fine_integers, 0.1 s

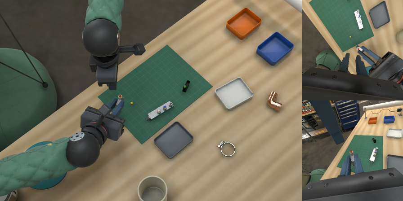R 837 -164 124, 0 89 -45, 100 0 0, 11. L 816 -132 188, 0 1 -100, 36 -93 -1, 20. Camera 1171 -610 1201, -21 41 -89, 92 38 -4
83713,-16430,12402,-15424,-15484,-9532,1102,81586,-13196,18841,-30824,-5675,-96,2006

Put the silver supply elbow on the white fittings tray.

85732,-14858,12081,-15890,-15139,-9826,0,77601,-10834,21579,-30818,-5665,-62,2006
